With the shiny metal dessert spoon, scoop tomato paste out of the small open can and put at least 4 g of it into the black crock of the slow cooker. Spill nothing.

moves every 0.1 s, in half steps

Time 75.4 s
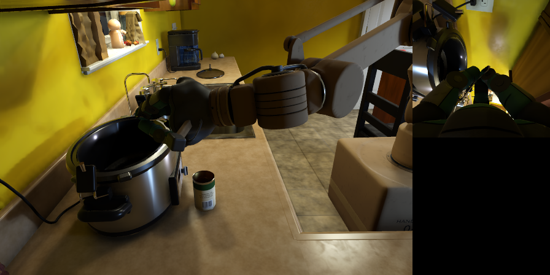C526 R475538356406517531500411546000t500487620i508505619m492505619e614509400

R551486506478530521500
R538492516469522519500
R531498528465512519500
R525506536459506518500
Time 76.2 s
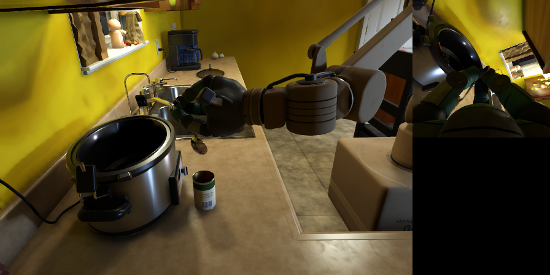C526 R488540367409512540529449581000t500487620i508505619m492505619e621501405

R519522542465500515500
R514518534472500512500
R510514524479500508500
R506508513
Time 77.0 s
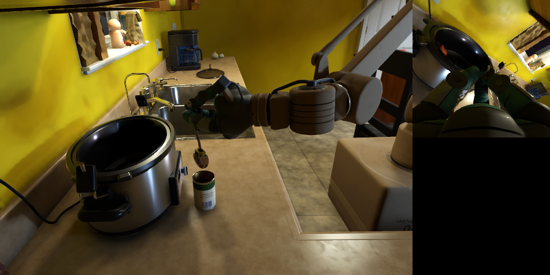C526 R492544375408511538533471590000t500487620i508505619m492505619e624498409

R500512500
R500524500
R500532500499500498500
R501536502
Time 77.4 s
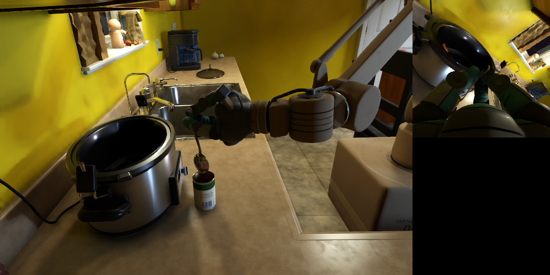C526 R492548375408512538533471590000t500487620i508505619m492505619e623499408

R501538502497500499500
R502538503
R502540503
R502538503498502501500
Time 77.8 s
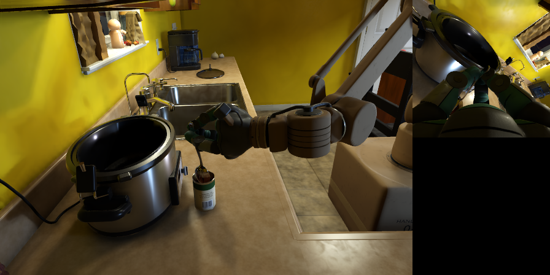C526 R492557375408512537533472590000t500487620i508505619m492505619e620501407

R501536502
R500534500
R499532498502500499500
R497526495507500496500
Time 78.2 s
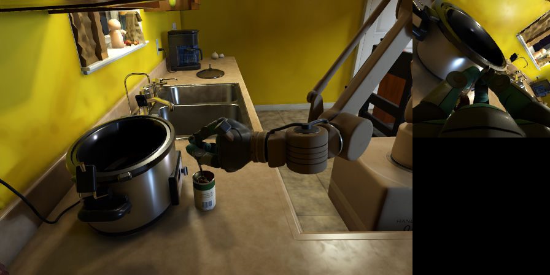C526 R492564376408512538534472590000t500487620i508505619m492505619e617504404

R495520489512500493500
R493514485518500491500
R494512483520500490500
R493510481522500491500
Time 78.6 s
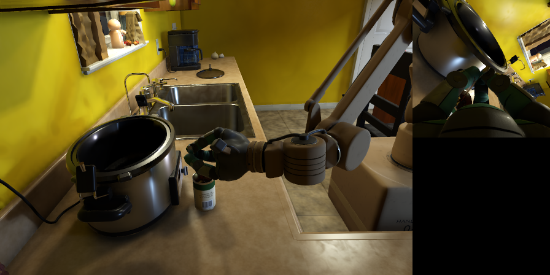C526 R491567373409513539532463587000t500487620i508505619m492505619e615507402

R493508481522500491500
R492506479522500491500
R491504478522500491500
R490498476524500490500
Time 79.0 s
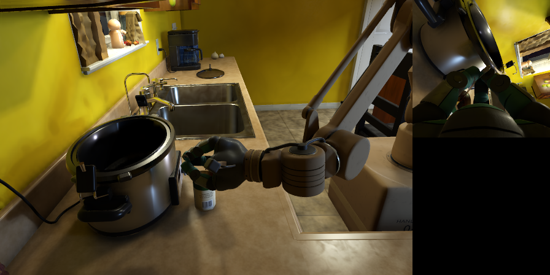C526 R489569369410513542529445579000t500487620i508505619m492505619e613511399

R490494476524500490500
R490492476524500490500
R489494474526500489500
R487494471528500488500
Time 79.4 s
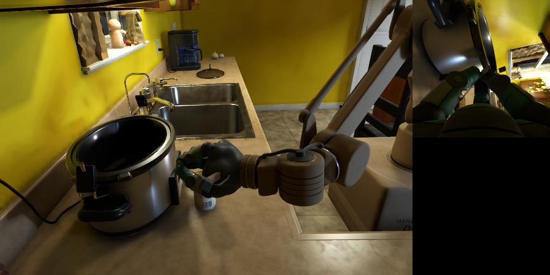C526 R486568363411512544524430568000t500487620i508505619m492505619e611514396

R489496471528500488500
R488494470530500488500
R488492470530500488500
R487492468532500487500
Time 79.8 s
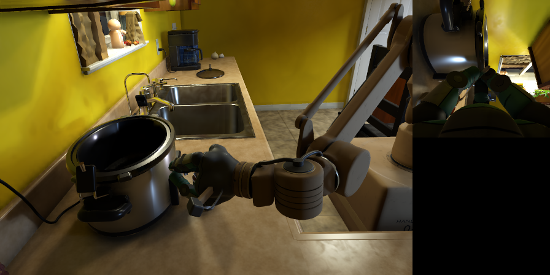C526 R484567357412511546517416552000t500487620i508505619m492505619e609519392

R488492470529498487500
R491492478526500489500
R493492485519500493500
R495496492510500496500
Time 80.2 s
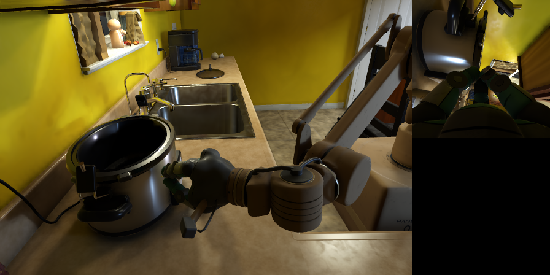C526 R482566352413510548509407536000t500487620i508505619m492505619e607523389

R498498497
hold
hold
hold
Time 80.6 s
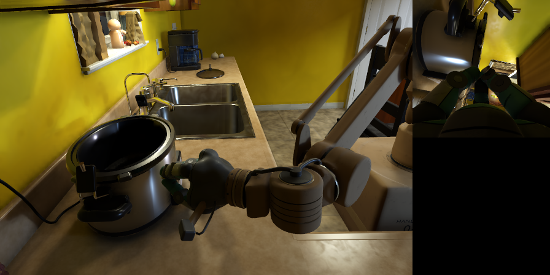C526 R481566352413510548509407535000t500487620i508505619m492505619e607524389

R501500502502500499500
hold
hold
R502490503493500504500
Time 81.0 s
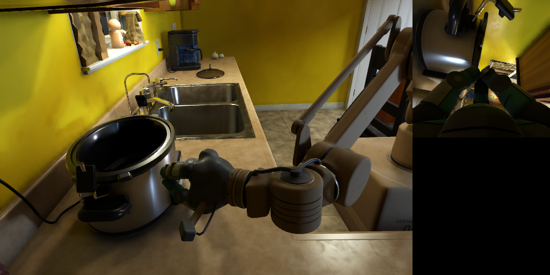C526 R481566352413510548508406534000t500487620i508505619m492505619e607524389

R503480508485500507500
R507470515476500510500
R508462521470500512500
R511458526466500514500
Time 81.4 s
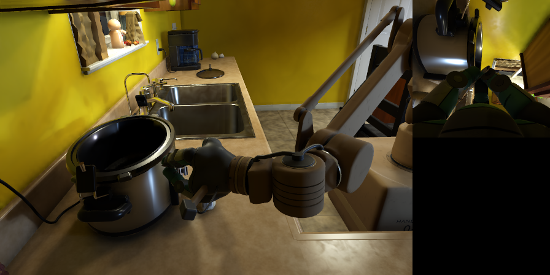C526 R482561354412511547515413548000t500487620i508505619m492505619e610519392

R513460529465500515500
R515462531464500518500
R516466533464500518500
R515468535463500516500
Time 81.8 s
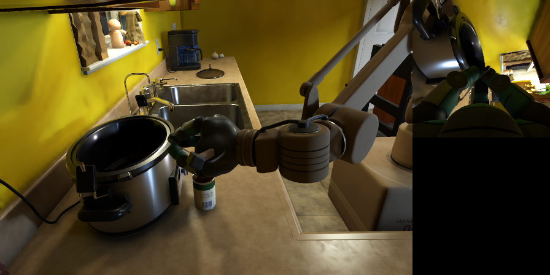C526 R485553360411512544524431568000t500487620i508505619m492505619e614510398

R516472537465500515500
R518476541465500515500
R518482541465500515500
R518492541466500517500
